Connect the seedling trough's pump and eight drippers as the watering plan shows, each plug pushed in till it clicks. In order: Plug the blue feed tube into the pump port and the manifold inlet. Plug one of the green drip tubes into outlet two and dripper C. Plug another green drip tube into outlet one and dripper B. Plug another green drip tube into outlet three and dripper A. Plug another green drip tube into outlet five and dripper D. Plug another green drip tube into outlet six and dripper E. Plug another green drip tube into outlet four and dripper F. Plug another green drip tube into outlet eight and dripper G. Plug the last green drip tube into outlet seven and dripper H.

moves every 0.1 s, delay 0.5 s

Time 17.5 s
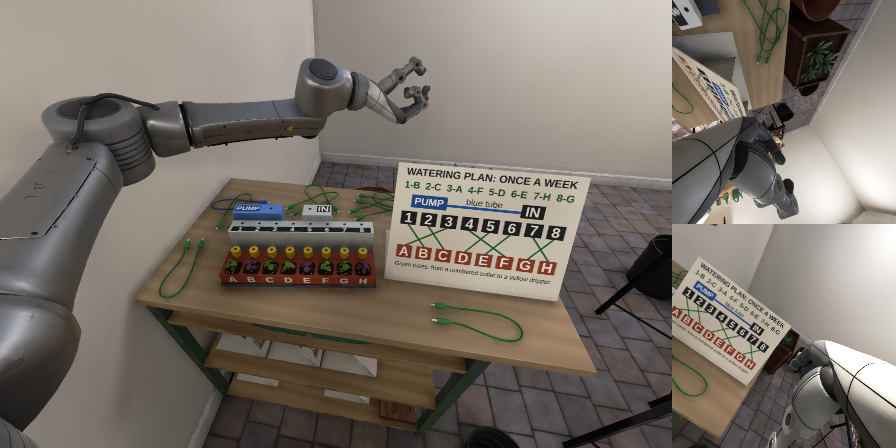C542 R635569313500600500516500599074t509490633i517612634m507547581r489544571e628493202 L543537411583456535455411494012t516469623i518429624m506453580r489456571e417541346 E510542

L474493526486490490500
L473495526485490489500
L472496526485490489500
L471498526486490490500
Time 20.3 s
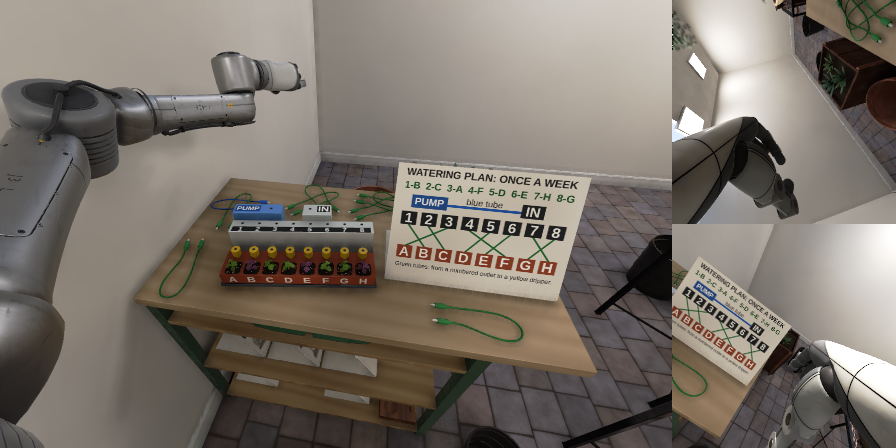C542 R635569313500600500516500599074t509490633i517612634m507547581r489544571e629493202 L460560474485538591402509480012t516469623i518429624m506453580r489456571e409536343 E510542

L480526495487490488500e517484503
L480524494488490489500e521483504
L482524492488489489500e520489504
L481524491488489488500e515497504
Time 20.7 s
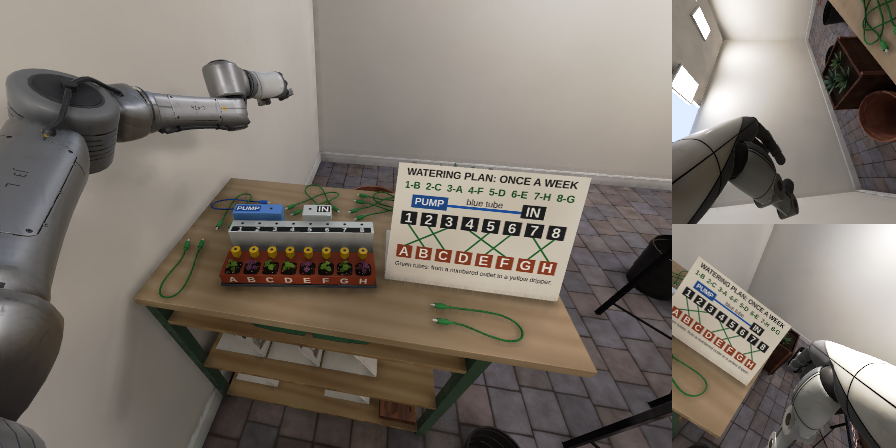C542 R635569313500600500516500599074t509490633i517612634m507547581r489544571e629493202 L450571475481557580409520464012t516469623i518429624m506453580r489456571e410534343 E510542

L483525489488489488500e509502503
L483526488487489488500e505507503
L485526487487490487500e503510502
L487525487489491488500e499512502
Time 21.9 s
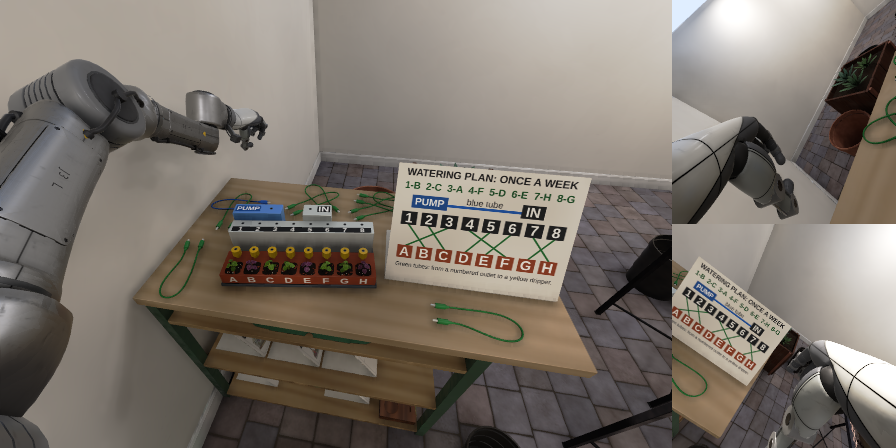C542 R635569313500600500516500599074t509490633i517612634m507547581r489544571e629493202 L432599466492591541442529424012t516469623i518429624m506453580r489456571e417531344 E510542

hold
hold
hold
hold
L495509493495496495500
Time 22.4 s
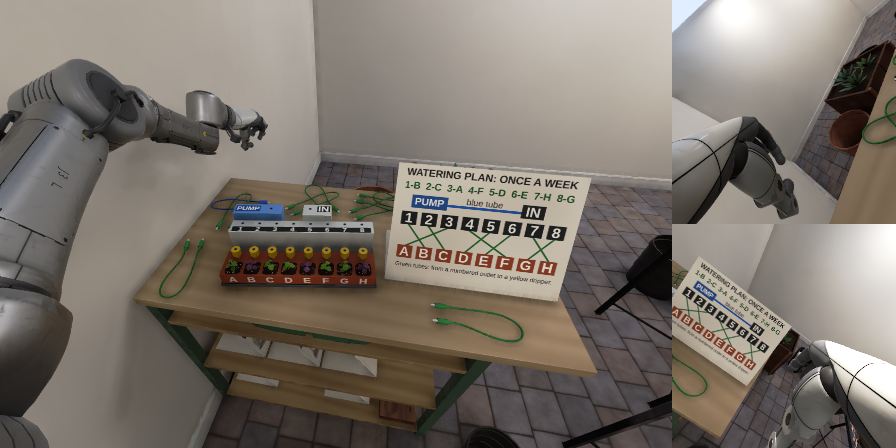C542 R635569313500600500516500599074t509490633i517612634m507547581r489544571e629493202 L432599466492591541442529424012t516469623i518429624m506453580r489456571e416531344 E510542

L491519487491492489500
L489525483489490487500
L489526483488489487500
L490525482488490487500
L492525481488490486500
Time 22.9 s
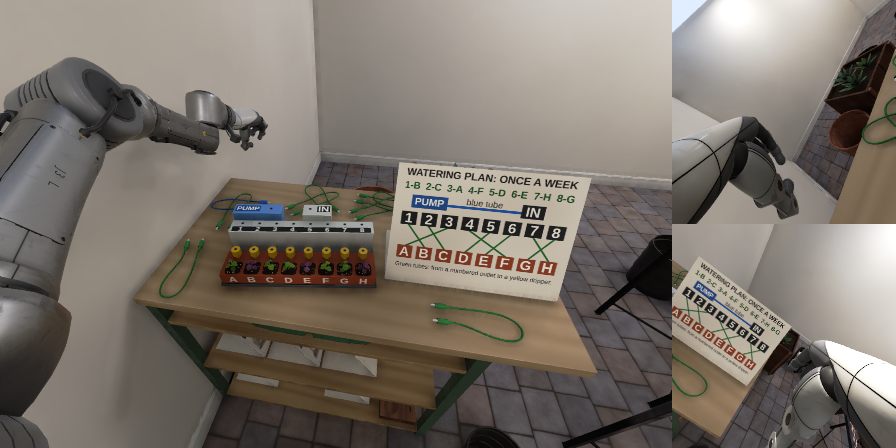C542 R635569313500600500516500599074t509490633i517612634m507547581r489544571e629493202 L432599466492591541442529424012t516469623i518429624m506453580r489456571e416531344 E510542

L494524481489490486500
L494525480489490486500e490515499
L495526479489491486500e487518497
L496528479488491487500e488521497
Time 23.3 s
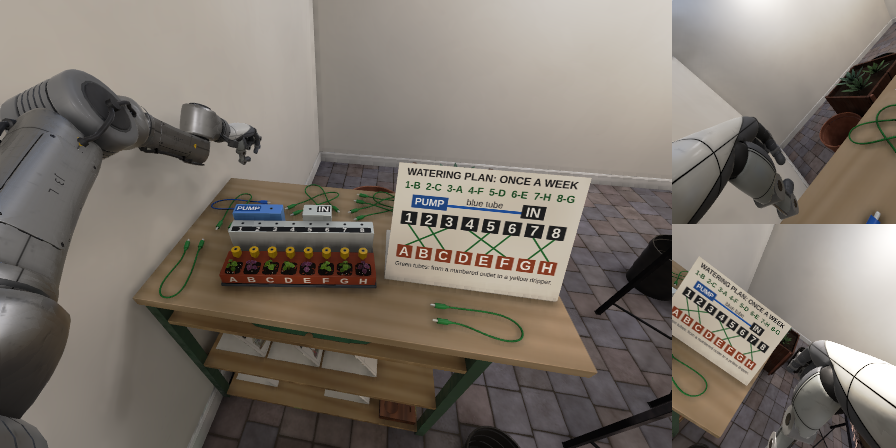C542 R635569313500600500516500599074t509490633i517612634m507547581r489544571e629493202 L429610459504597525459524412012t516469623i518429624m506453580r489456571e413534344 E510542

L498530479489491487500e487522495
L499530480490492488500e488523496
L500528483493494491500e491524498
L500521488495496494500e494522498
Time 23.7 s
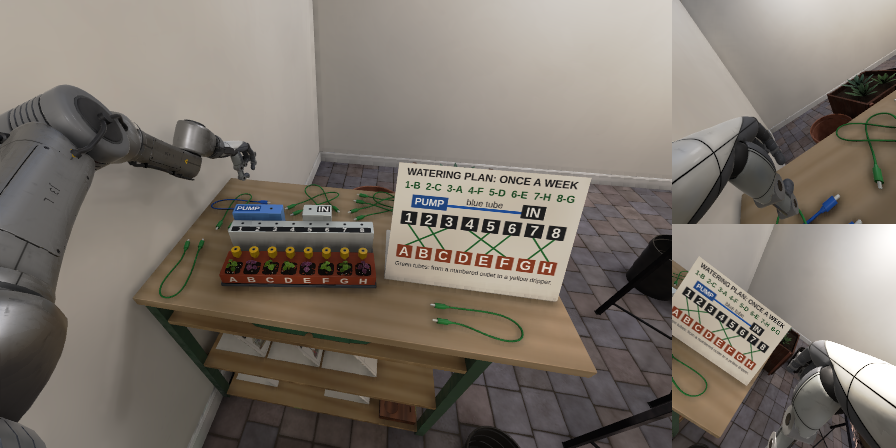C542 R635569313500600500516500599074t509490633i517612634m507547581r489544571e629493202 L427620451521597511477516404012t516469623i518429624m506453580r489456571e408538343 E510542

L500512493e499514500
hold
hold
hold
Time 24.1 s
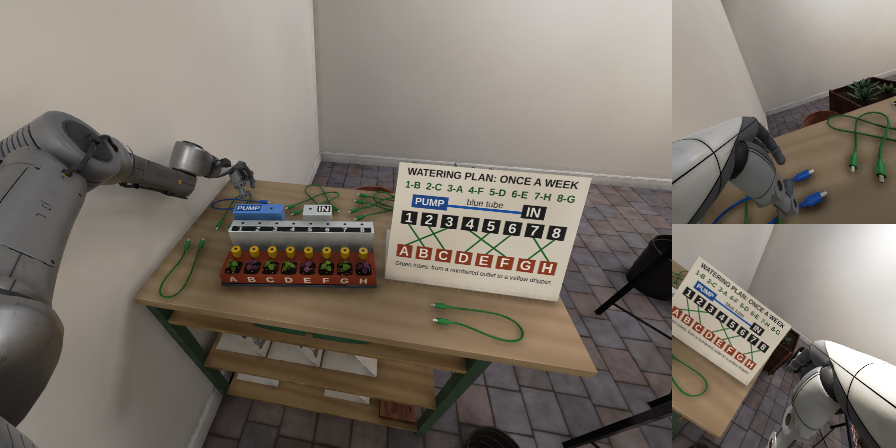C542 R635569313500600500516500599074t509490633i517612634m507547581r489544571e629493202 L427633443537593500490504401012t516469623i518429624m506453580r489456571e402546341 E510542

hold
hold
hold
hold
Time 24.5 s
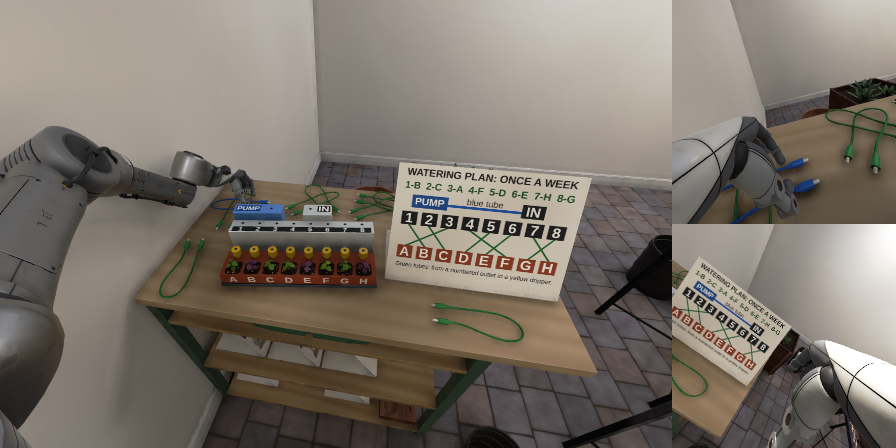C542 R635569313500600500516500599074t509490633i517612634m507547581r489544571e629493202 L427637441540591498493501400012t516469623i518429624m506453580r489456571e400550340 E510542

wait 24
L506505493
L512511488500501499500
L513517487500502499500
L509520490
L505518494500501500500
L502514497500501500500
L501507499
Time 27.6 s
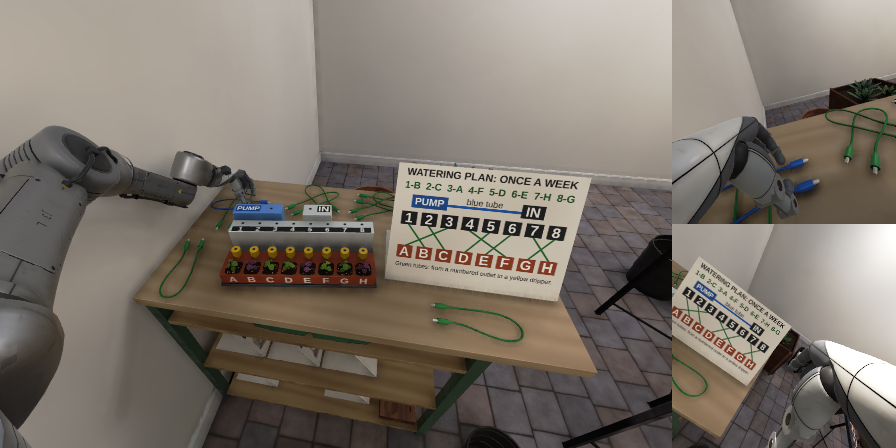C542 R635569313500600500516500599074t509490633i517612634m507547581r489544571e629493202 L428638440540592498493502400012t516469623i518429624m506453580r489456571e400550339 E510542

hold
hold
Lt500501500
hold
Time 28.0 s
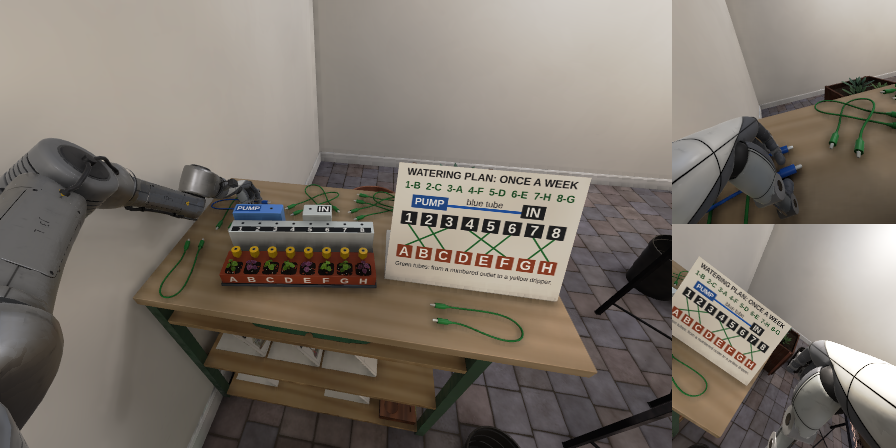C542 R635569313500600500516500599074t509490633i517612634m507547581r489544571e629493202 L432646437541591497491501400012t516469623i518429624m506453580r489456571e398555339 E510542

hold
L500501498t500498501i500503500
L500500498t501496500i501505500
hold
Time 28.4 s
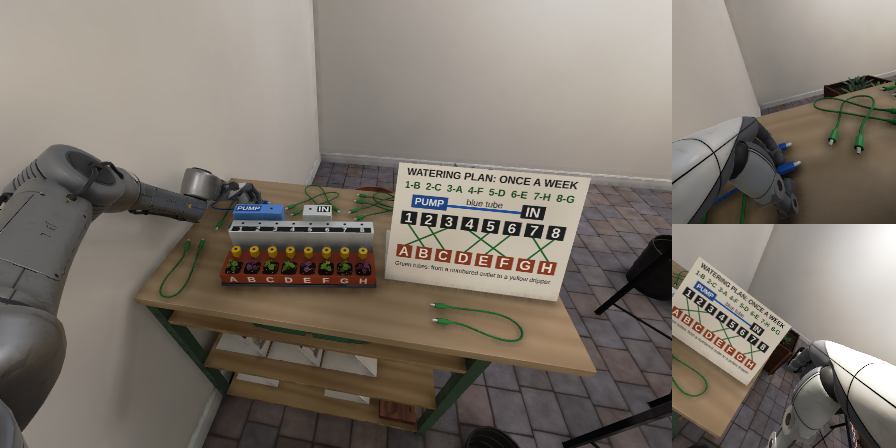C542 R635569313500600500516500599074t509490633i517612634m507547581r489544571e629493203 L433647437541591497490502400011t517469622i518429624m506453580r489456571e399557339 E510542

Lt501496500i501505500
Lt501496500i500505500
Li500505500
Lt501496500i500505500
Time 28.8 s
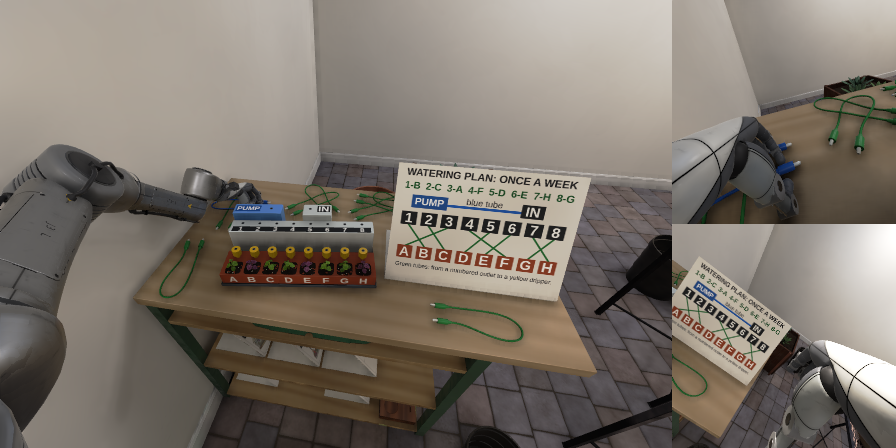C542 R635569313500600500516500599074t509490633i517612634m507547581r489544571e629493203 L433647437541591498490502400011t517469622i518430624m506453580r489456571e399557339 E510542

Lt500496499i500505498
Lt501485494i503515491m500500497r500500498
Lt502475488i505524484r500500497
Lt503475488m500500497r500500497
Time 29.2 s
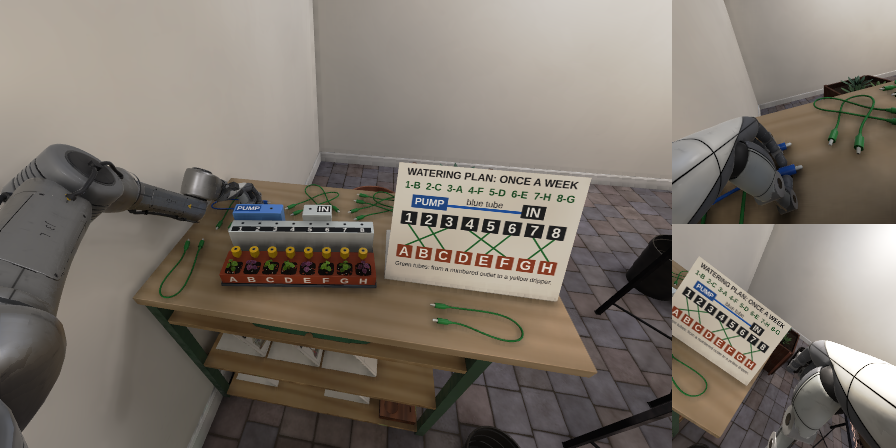C542 R635569313500600500516500599074t509490633i517612634m507547581r489544571e629493203 L433647437541591497490502401003t517464622i519436624m506453580r489456571e399557339 E510542

Lt502480492i503519490m500500497r500500497
Lt501486495i502513494m500500497r500500497
Lt501488496i502511495m500500497r500500497
Lt501488495m500500497r500499497
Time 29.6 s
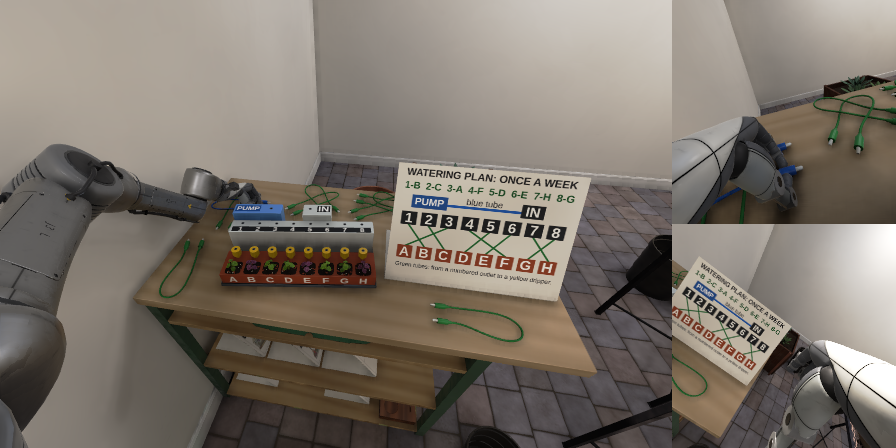C542 R635569313500600500516500599074t509490633i517612634m507547581r489544571e629493203 L433647437541591497490501401000t518462622i519438623m506453579r489456571e399557339 E510542

Lt501488495m500500497r500499497
Lt501488495m500500497r500499497
Lt501488495m500500497r500499497
Lt501488495m500500497
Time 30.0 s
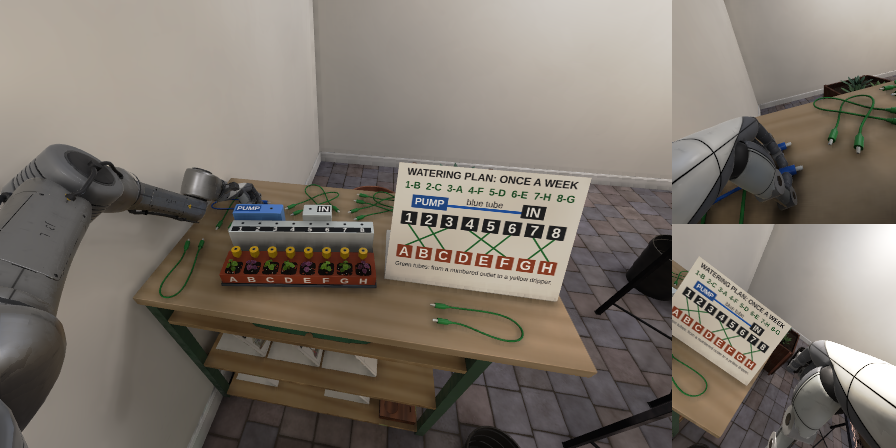C542 R635569313500600500516500599074t509490633i517612634m507547581r489544571e629493203 L433647437541591497490501401000t518461622i520439623m507453575r489456566e399557339 E510542

L500500499t501488495m500499498r500499499
Lt501488495m500499498
hold
Lt502484494i501514492
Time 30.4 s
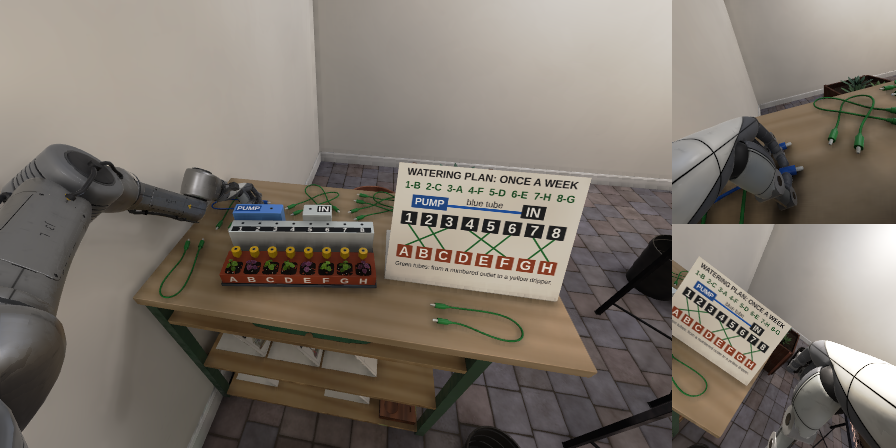C542 R635569313500600500516500599074t509490633i517612634m507547581r489544571e629493203 L433647437541591497490501401000t518461622i521439623m507452571r489455562e399557339 E510542

Lt502487495i501512494
Lt502484494i502515492
L499500499t502481492i503518490
L499496499t503477490i503521487
L500490500t503474488i503523485
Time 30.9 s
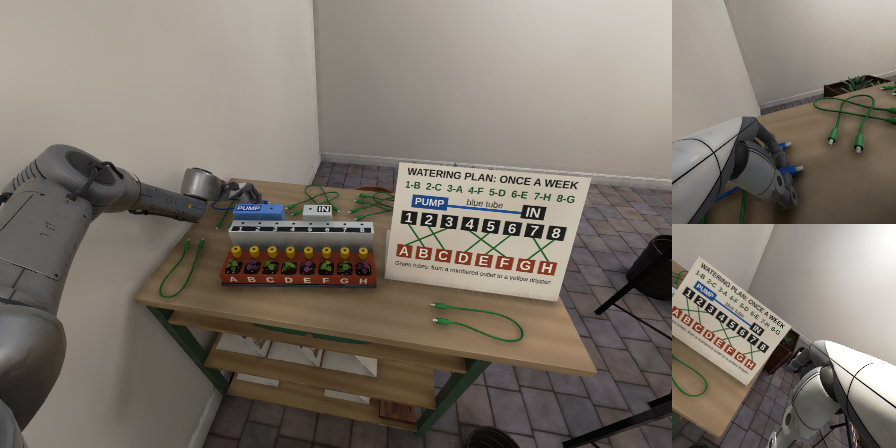C542 R635569313500600500516500599074t509490633i517612634m507547581r489544571e629493203 L433647437541591497490501401000t518461621i521439623m507451568r489454560e399557339 E510542

L500483500501501500500t503476488i503522486
L501477500t503481492i503517491m500499499r500499499
L502470501502502501500t502487495i502512494r500499498
L502466502502502501500t502488495i502511495r500499499
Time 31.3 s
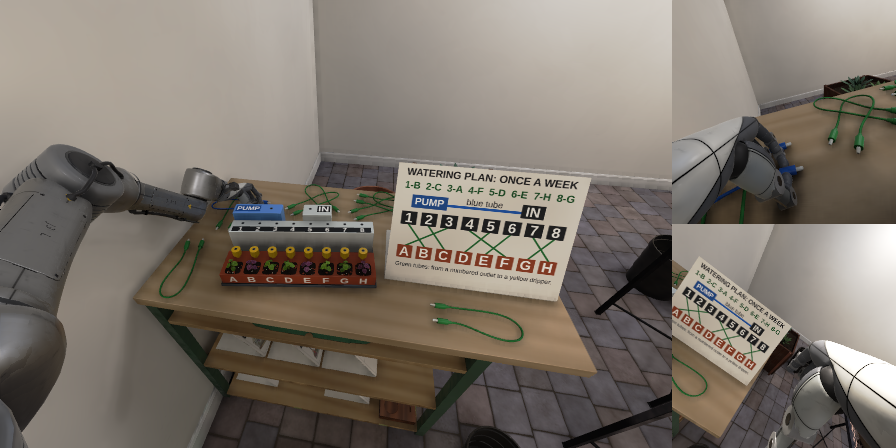C542 R635569313500600500516500599074t509490633i517612634m507547581r489544571e629493203 L433647437541591497490501401000t518461622i521439623m507451567r489454560e399557339 E510542

L503461503503503501500t502488495i502511494
L504455504503504501500m500501501r500500501
L506449505504505501500
L508445507505505501500t502486494i503513493
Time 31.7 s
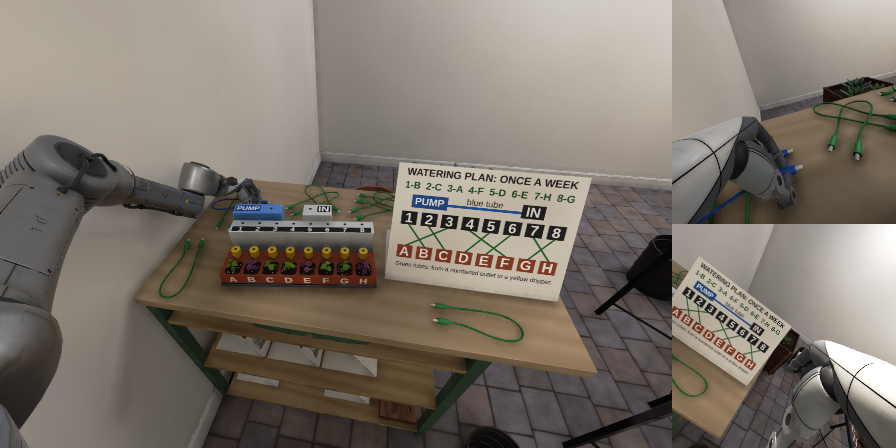C542 R635569313500600500516500599074t509490633i517612634m507547581r489544571e629493202 L433642437541591498489502401000t518461622i519439623m507451567r489453560e398552338 E510542

L509445508507506502500t501488495i502512494e502476497
L512445509509506502500t502488495
L514446511510506502500t502488495
L517447512511506502500
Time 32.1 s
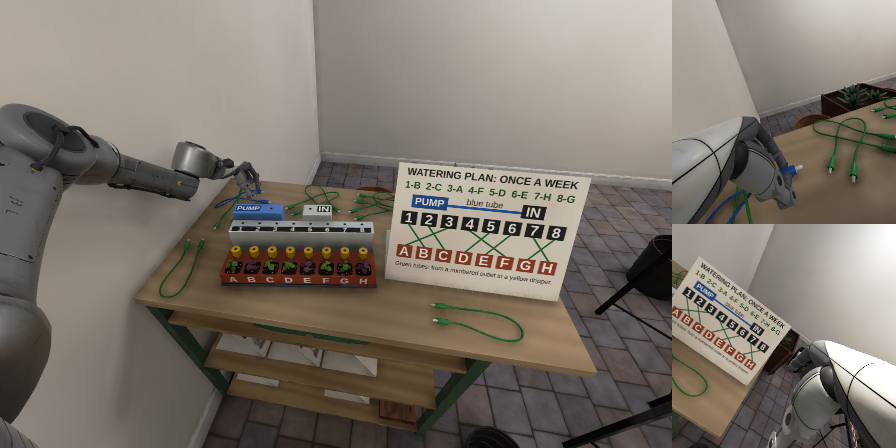C542 R635569313500600500516500599074t509490633i517612634m507547581r489544571e629493202 L434626439539592500485506401000t518461622i519439623m507451567r489453559e397541338 E510542

L519449513513506502500
L522451514515505502500
L524453514516504502500
L526455514517503503500
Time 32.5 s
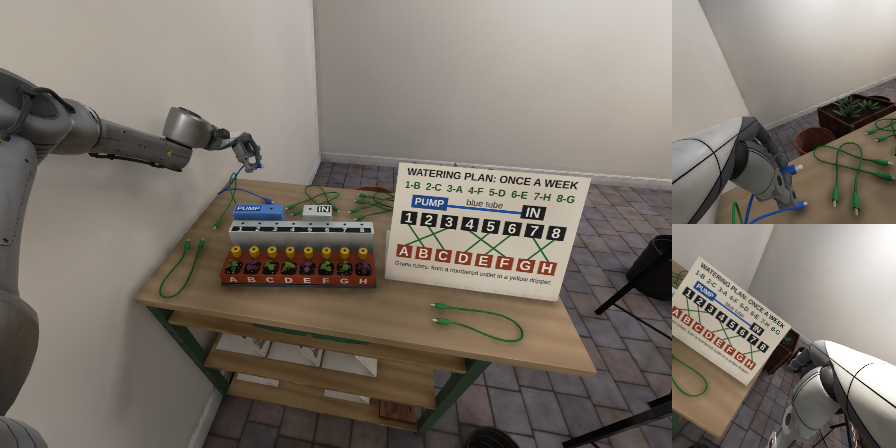C542 R635569313500600500516500599074t509490633i517612634m507547581r489544571e629493203 L438604443537593506477515404000t518461622i519439623m507452567r489453560e397530336 E510542

L528458514518502503500t502486495i503513493r500501500
L530459514518500503500t502483493i503516491
L531462513519498504500t502480491i504519489
L532463512519497505500t503478489i502521486
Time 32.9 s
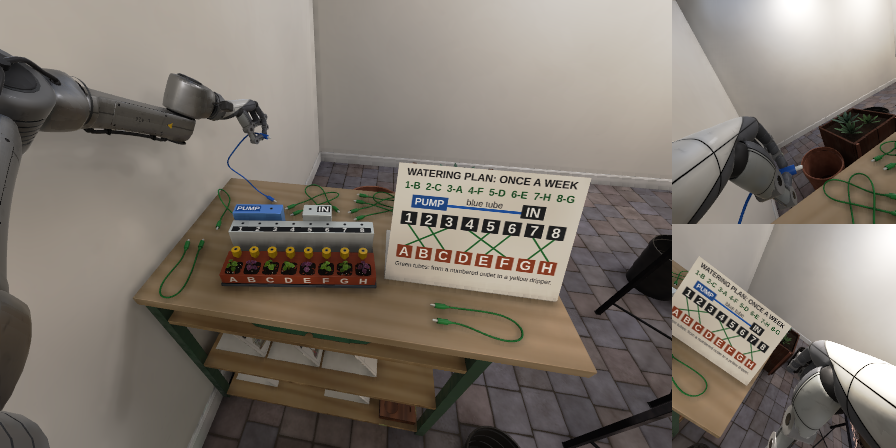C542 R635569313500600500516500599074t509490633i517612634m507547581r489544571e629493203 L446583449534592520469531410000t518461622i519439623m507452567r489453560e398523335 E510542

L533466510518496505500t504475487i501523484
L535467508518494506500t504472485i505525483
L535470506517492507500t504472486
L535471503516491507500t504472486
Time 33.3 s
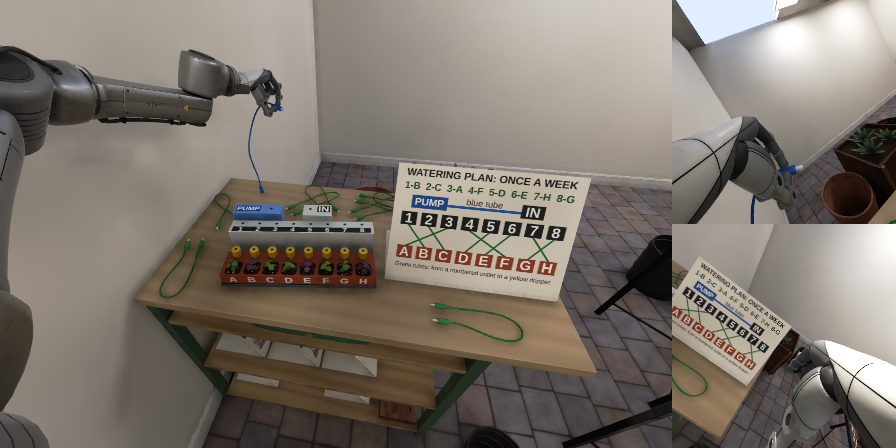C542 R635569313500600500516500599074t509490633i517612634m507547581r489544571e629493203 L457566457531586541464550421000t518461622i522439624m507452567r489453560e399524336 E510542

L535473500515490508500t504472486
L534475497514489510500t504472486
L533476494512489511500t504473486
L532477491509488512500t504473485e539482506
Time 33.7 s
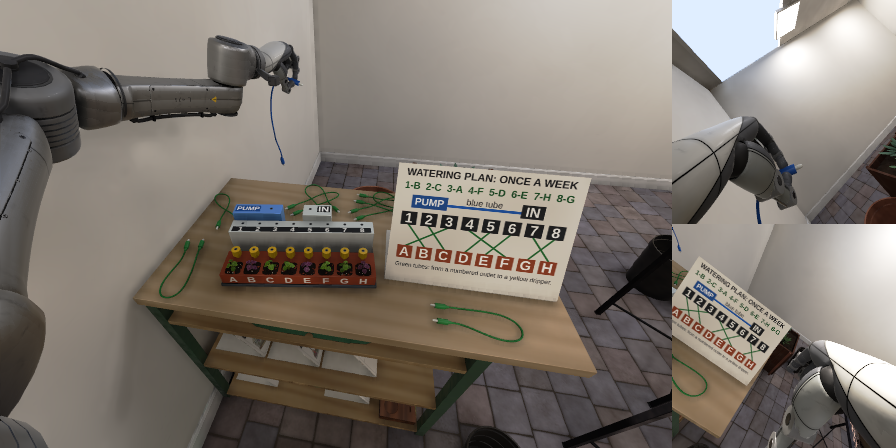C542 R635569313500600500516500599074t509490633i517612634m507547581r489544571e629493202 L470551462521575563464566434000t518460622i519440623m507452567r489454560e404528339 E510542

L531479489507488513500t504473485e541479503
L529481486505488514500t504473486e542479502
L526483483503488515500t504473486
L523485481501488516500t504472486
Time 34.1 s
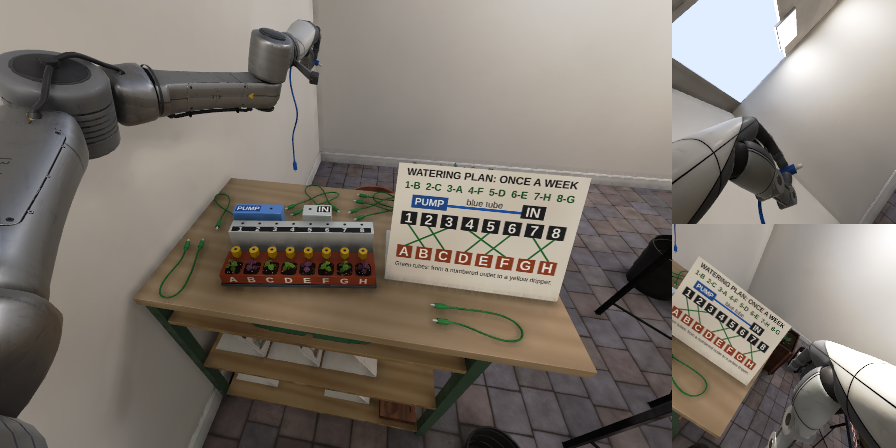C542 R635569313500600500516500599074t509490633i517612634m507547581r489544571e629493202 L484539464503562579464574443000t518460622i519440623m507452567r489454560e415528343 E510542

L521488479498490516500t504472485
L519489478496491517500t504472485
L515491476494492517500t504473485
L512493475493494518500t504473485e525479491
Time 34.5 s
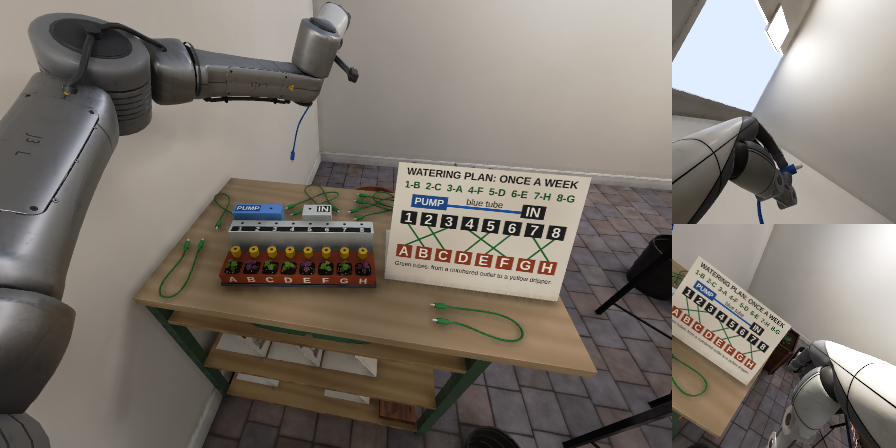C542 R635569313500600500516500599074t509490633i517612634m507547581r489544571e628493202 L496530461480551583460573445000t518460622i519440623m507452567r489454560e429520345 E510542

L509495476492496517500t504472485
L506496476490497517500t504472485
L505497476489499517500t504472485
L503498477489500516500t504472485
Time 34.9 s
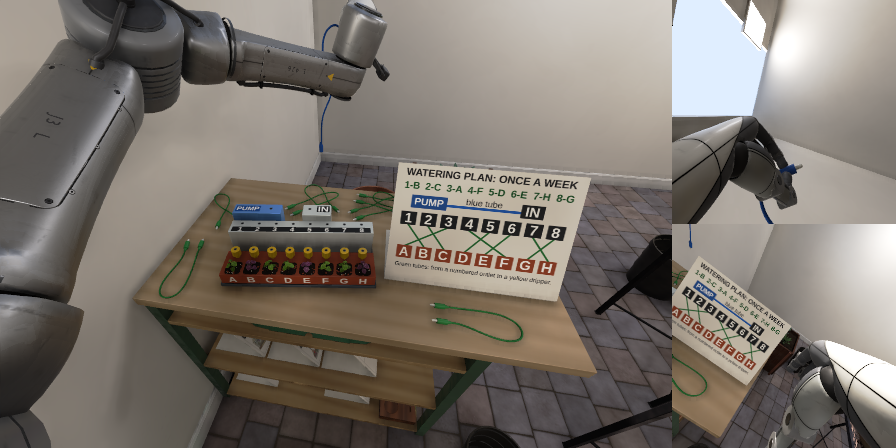C542 R635569313500600500516500599074t509490633i517612634m507547581r489544571e628493202 L505525453457545578452563438000t518460622i519440623m507452567r489454560e442512343 E510542

L500498479489501515500t504472485
L499498480490502513500t504472485i506524484
L498498483491502511500t504472485e504487492
L498499486492501509500t504472485
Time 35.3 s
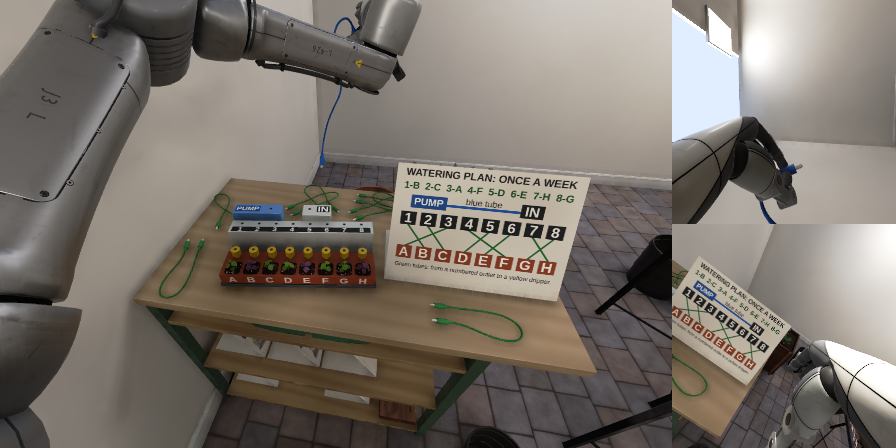C542 R635569313500600500516500599074t509490633i517612634m507547581r489544571e628493203 L508523443442540571443542429000t518460622i519440623m507452567r489454560e449504340 E510542

L498499488493502508500t503472485
L498500489494502507500t503475487i505522486
L497499492496502505500t502480490i503517490m500499499r500499499
Lt501485493i502512494
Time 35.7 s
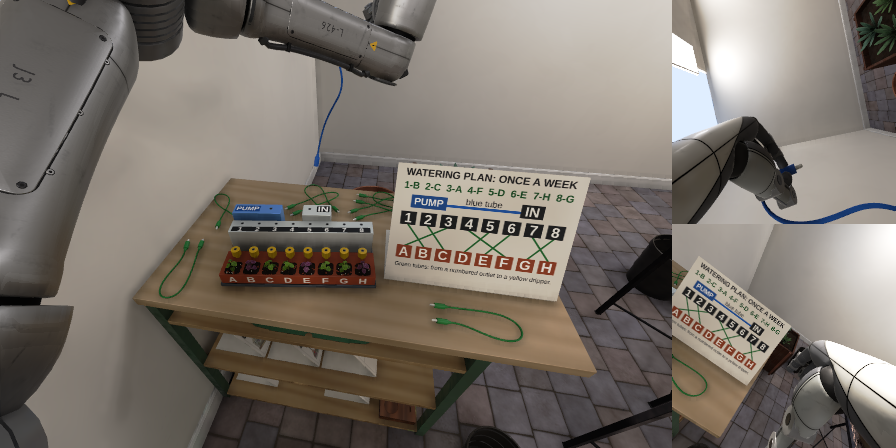C542 R635569313500600500516500599074t509490633i517612634m507547581r489544571e628493203 L509522434435536566435518426000t518460622i519440623m507452567r489454560e450497336 E510542

L498499498t501488494i501510495
Lt501488495
Lt501488495m500501501r500500501
hold
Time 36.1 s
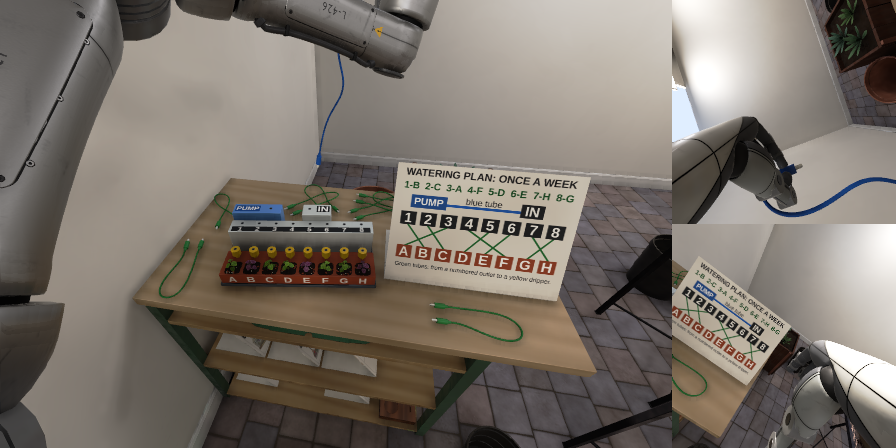C542 R635569313500600500516500599074t509490633i517612634m507547581r489544571e628493203 L509522429432535565432502427000t518460622i519439623m507452567r489454560e450493333 E510542

hold
L497498499t501487495
L496498499
Lt501487495r500501500
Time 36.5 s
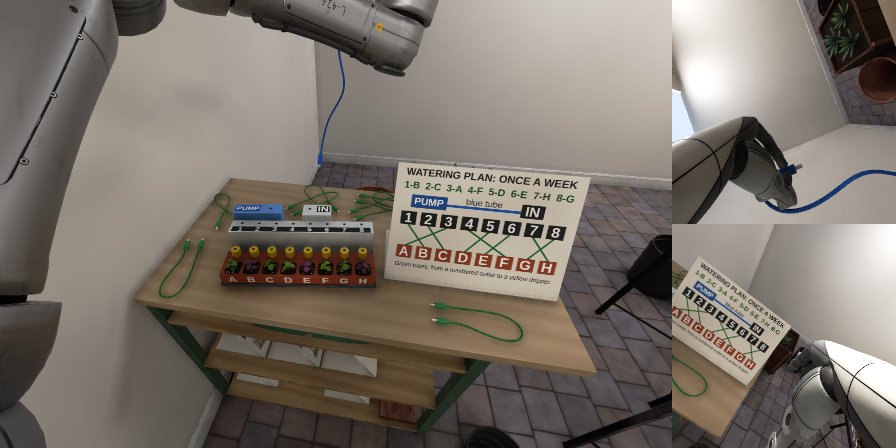C542 R635569313500600500516500599074t509490633i517612634m507547581r489544571e628493203 L509522429432534565431500428000t518461621i519439623m507451566r489453559e449492333 E510542

Lt501487495
Lt501487495
Lt501487495
Lt501487495
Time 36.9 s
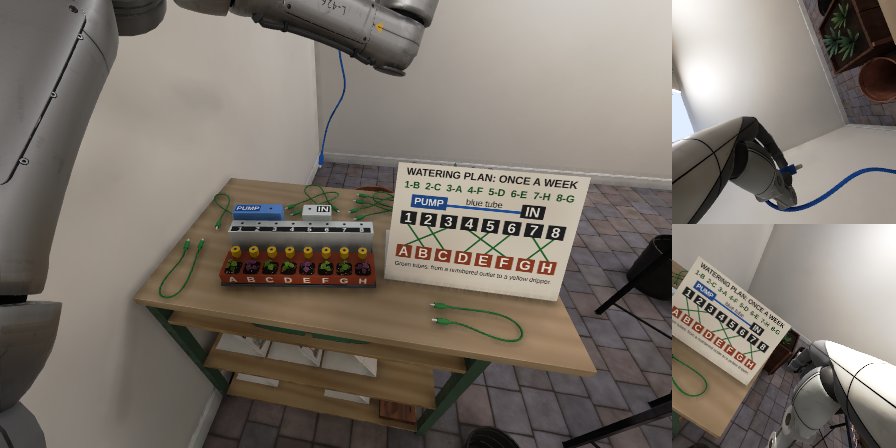C542 R635569313500600500516500599074t509490633i517612634m507547581r489544571e628493203 L509522429432534565431500428000t518461622i519439623m507452567r489453560e449492333 E510542

Lt501487494
Lt501487494
Lt501487495
Lt501488495
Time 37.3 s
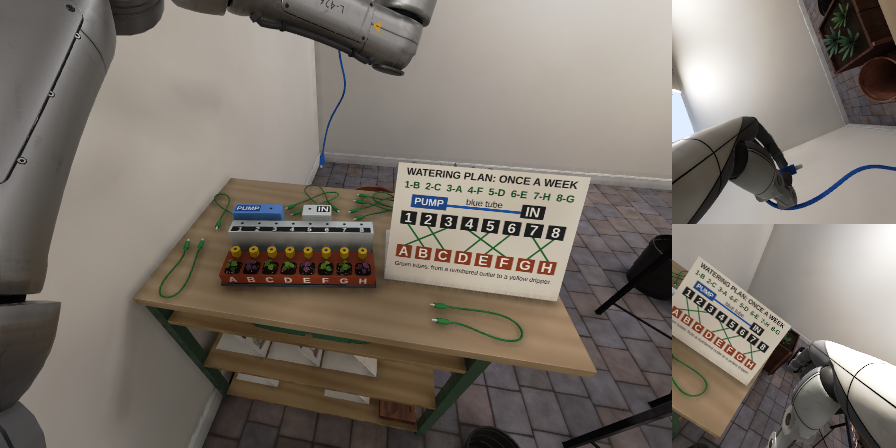C542 R635569313500600500516500599074t509490633i517612634m507547581r489544571e628493203 L508522429432534565431500428000t518461622i519439623m507452567r489454560e449492333 E510542

Lt501488495
Lt501488495
Lt501487495
Lt501487495
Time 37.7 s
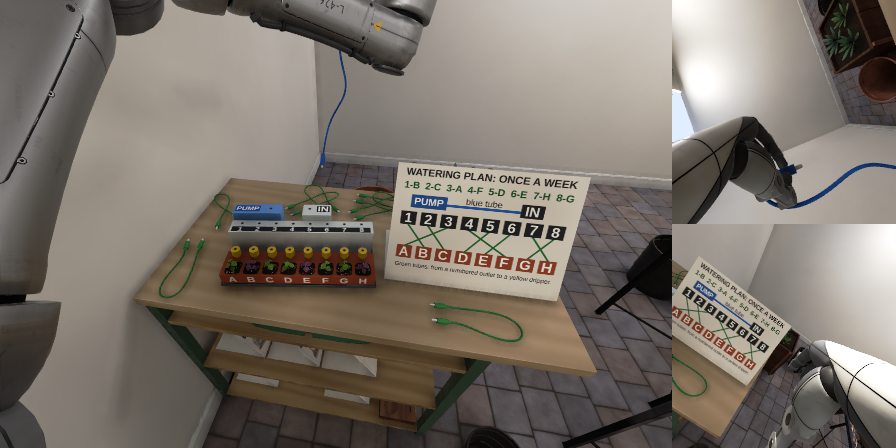C542 R635569313500600500516500599074t509490633i517612634m507547581r489544571e628493203 L508522429432534565431500428000t518460621i519439623m507452567r489454560e449492333 E510542

Lt501488495
Lt501488495
Lt501488495
Lt501487495
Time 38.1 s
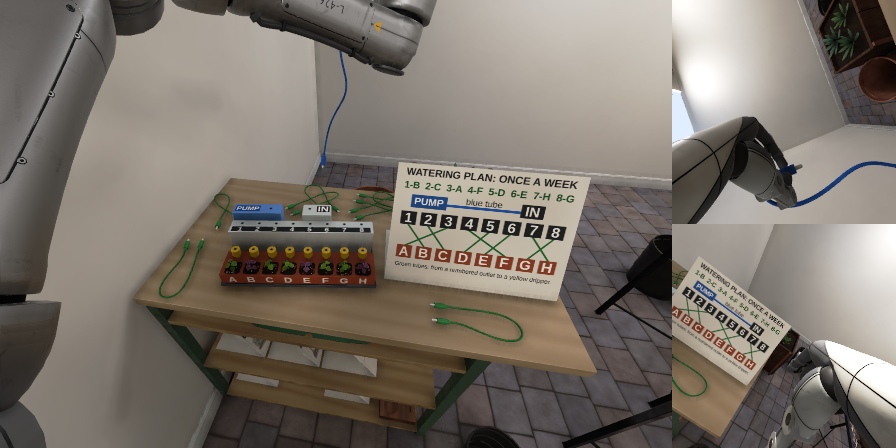C542 R635569313500600500516500599074t509490633i517612634m507547581r489544571e628493203 L508522429432534565431500428000t518461622i519439623m507452567r489454560e449492333 E510542

Lt501487495
Lt501487495
Lt501488495
Lt501488495
Lt501487494
Lt501487494
Lt501487495
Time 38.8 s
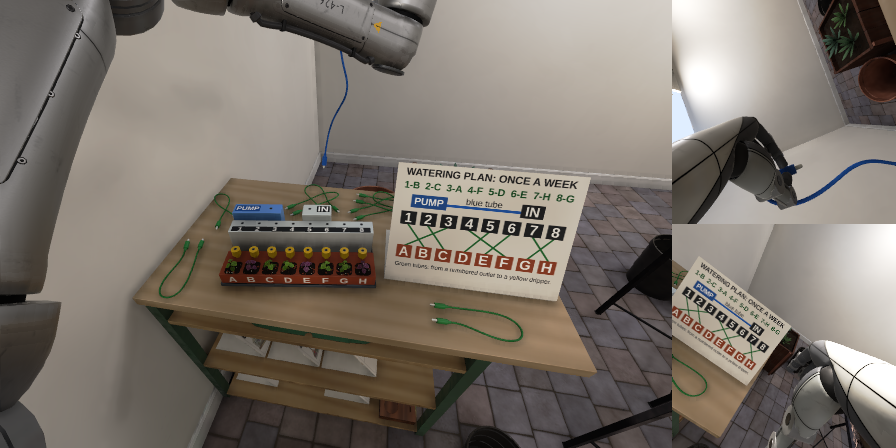C542 R635569313500600500516500599074t509490633i517612634m507547581r489544571e628493203 L508522429432534565431500428000t518460622i519439623m507452567r489454560e449492333 E510542

Lt501488495
Lt501488495
Lt501488495
Lt500487495
Lt500487495
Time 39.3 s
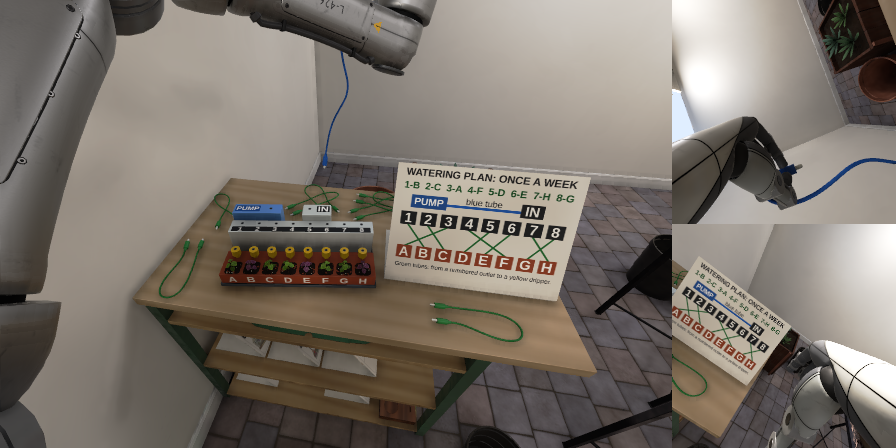C542 R635569313500600500516500599074t509490633i517612634m507547581r489544571e628493203 L508522429432534565431500428000t518460621i519439623m507452567r489454560e449492333 E510542

Lt500488495
Lt500488495
Lt500487494
Lt500487494
Lt500487495
Lt500488495
Lt500488495
Lt500487495
Lt500487495
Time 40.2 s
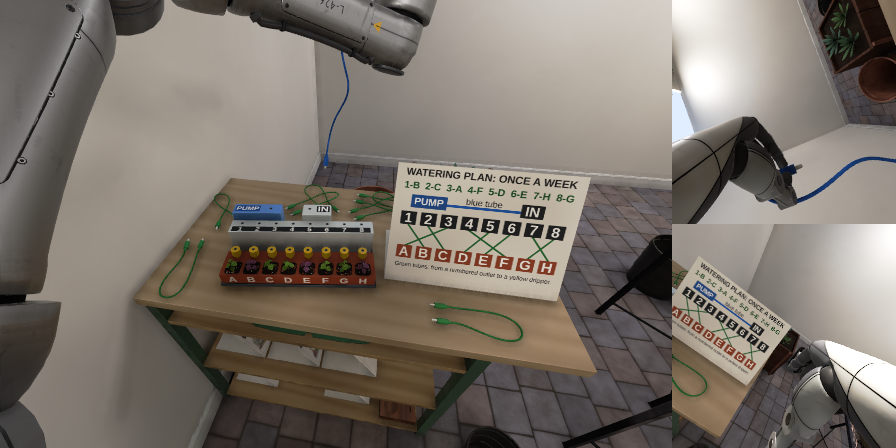C542 R635569313500600500516500599074t509490633i517612634m507547581r489544571e628493203 L508522429432534565431500428000t518460621i519439623m507452567r489454560e449492333 E510542

Lt500487495
Lt500487494
R497499500t501504501i500493502 Lt500487494
R490498506500497501500t501507501i499489502 Lt500487494
R481499514499495502500t501510500i499487501 Lt500488495
R471500522499493502500t502510500i500489500 Lt500488495
R464503527500491502500t501510500i500490500 L499500499t500488495
R457504530501489502500t501510500i500490500 Lt500487495
R454504531502489502500t502510500i500490500 Lt500487495
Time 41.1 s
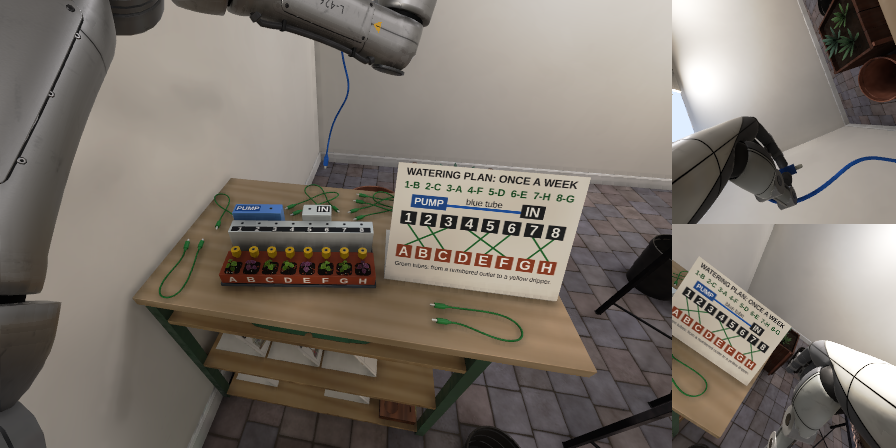C542 R635569313500600500516500599069t509492634i517608635m507547581r489544571e628493203 L508522429432534565431500428000t518460621i519439623m507452567r489454560e449492333 E510542

R452504531504489501500t502510500i500490500 Lt500487495
R452504530506489499500t502510500i500489500 Lt500487494
R451504529507488498500t502510500i500489500e519569559 Lt500487494
R450504529507488497500t501508500i500494500 Lt500487494
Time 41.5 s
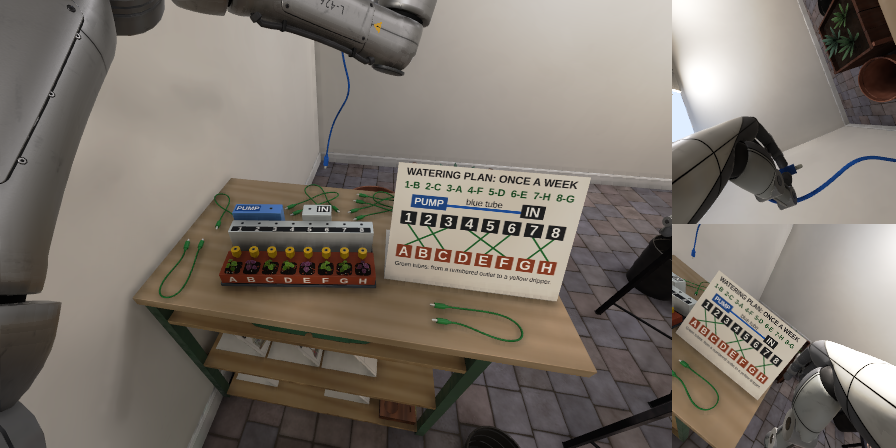C542 R622570323497600499505502600049t511505634i516593636m507547581r489544571e637501210 L508522429432534565431500428000t518461621i519439623m507452567r489454560e449492333 E510542

R449504528508488497500t501507500i500496499 Lt500488495
R449504527508488496500t500501500i501493499 Lt500488495
R449504526509487495500t501514497i503480495m500500497r500500498 Lt500488495
R449504526510487494500t500501500i499500500m500501500r500499500 Lt500487495
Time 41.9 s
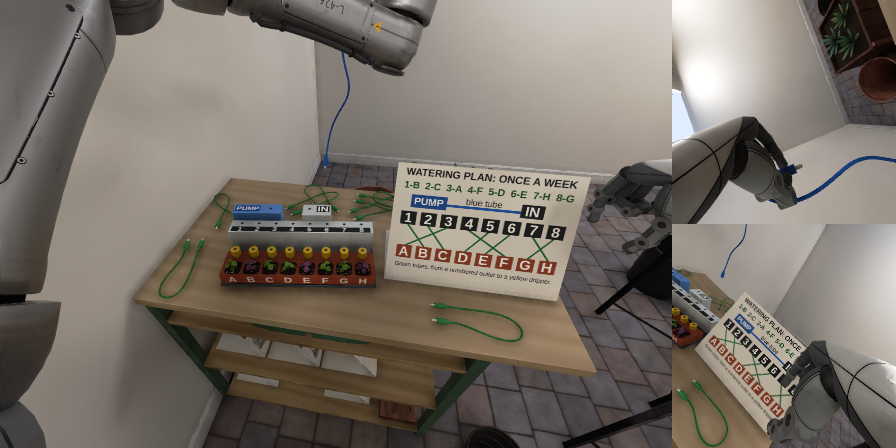C542 R603572336497600504489496599030t513518634i516580636m507547580r489544571e651527229 L508522428432534565431500428000t518460621i519439623m507452567r489454560e449492333 E510542

R449504525510487494500t500501500i499503501m500500501r500500501 Lt500487495
R449504524510488494500t499496501i498511502r500500501 Lt500487495
R449504524511488493500 Lt500487494
R448504524511488493500 Lt500487494
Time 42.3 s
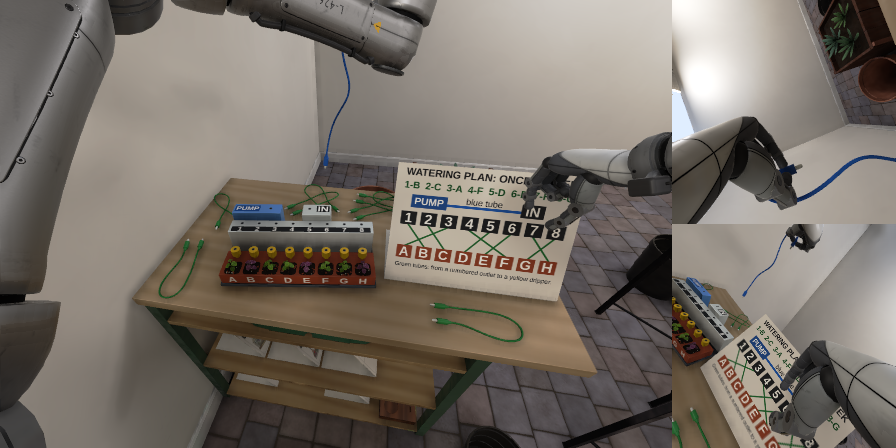C542 R583574348501599514471487595018t514525634i517571635m507547580r489544571e652548253 L508522428432534565431500428000t518461621i519439623m507452567r489454560e449492333 E510542

R448503524511488492500 Lt500487494
R449503523511488491500 Lt500488495
R449503523511488491500 Lt499488495
R448504523511488491500 Lt499487495
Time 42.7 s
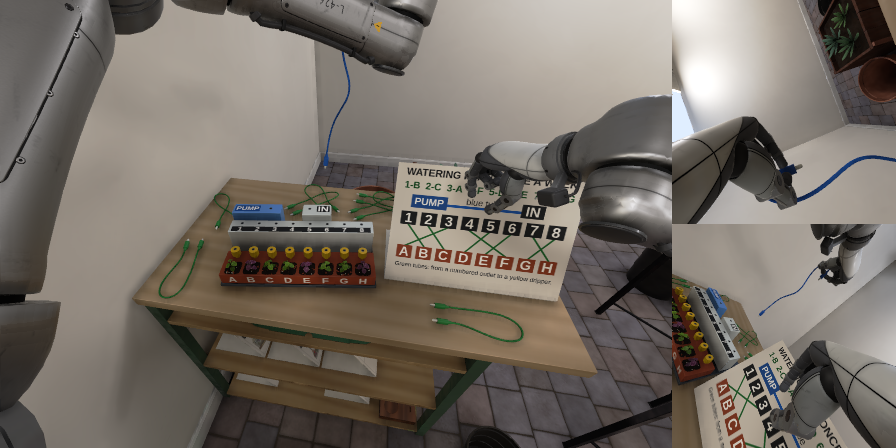C542 R563575360506596527454478586016t515527634i517572635m507547581r489543572e643560276 L508522428432534565431500428000t518460622i519439623m507452567r489454560e449491332 E510542

R448504523511489491500 Lt499487495
R449503523510489491500e461503531 Lt499487495
R449503524510490490500e461498529 Lt499487494
R450503524509490490500 Lt499487494
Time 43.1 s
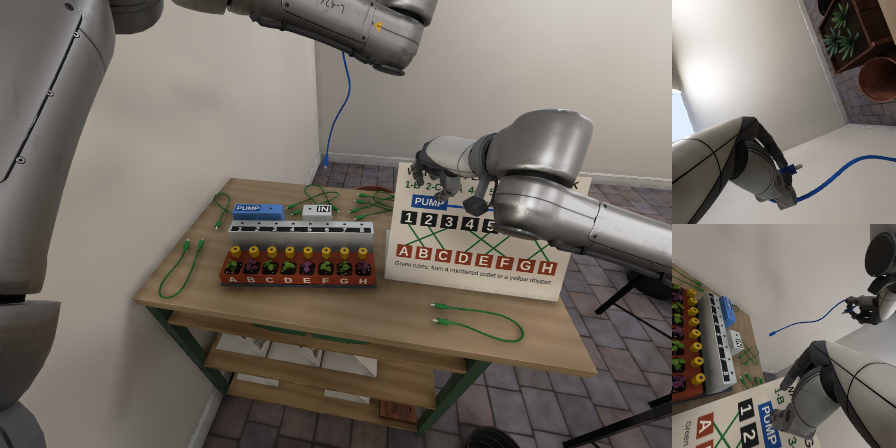C542 R542577370511590543437473573017t515527634i516574635m507547581r489543571e630567295 L509522428432534565431500428000t518461621i519439623m507452567r489454560e449491332 E510542

R450503524508491490500 Lt499487494
R451502525507491491500 Lt499488495
R452502527506492492500 Lt499488495
R456502528505494492500 Lt499487495
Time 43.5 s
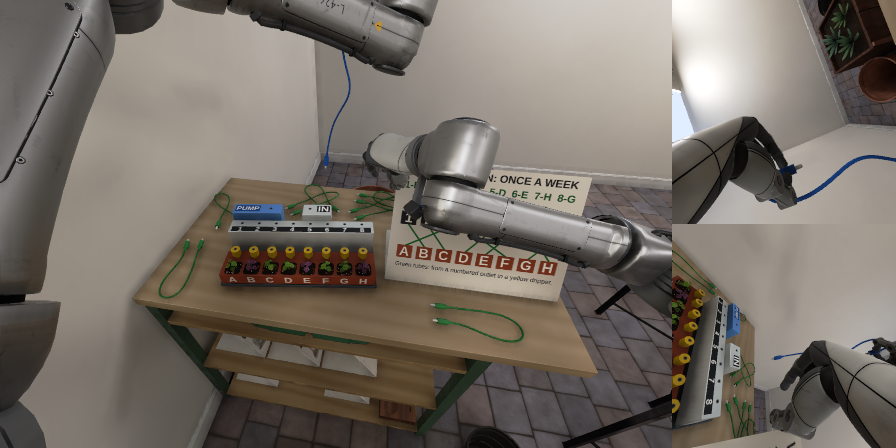C542 R521578381515581557423474558017t515527634i516574635m507547581r489543571e614570309 L509522428432534565431500428000t518460622i519439623m507452567r489454560e449491332 E510542

R465502529503496494500 Lt499487495
R474502528501497496500 Lt499487495
R488502526500498498500 Lt499487494
R498503522500498499500 Lt499487494
